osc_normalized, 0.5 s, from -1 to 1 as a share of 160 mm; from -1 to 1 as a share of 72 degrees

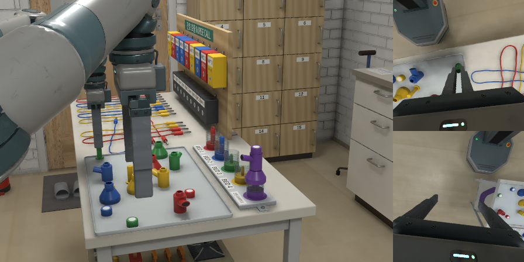R 445 -347 251, 0 0 -100, 0 100 0, 128. L 403 356 58, 0 0 -100, 0 100 0, 13. Base. Camera 379 -1045 540, 21 93 -31, 97 -23 -1

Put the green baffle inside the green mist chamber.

[0.000, 0.000, 0.000, 0.000, 0.000, 0.000, -1.00, 0.406, -0.216, 0.227, 0.000, 0.000, 0.000, 1.00, 0.000, 0.000, 0.000]
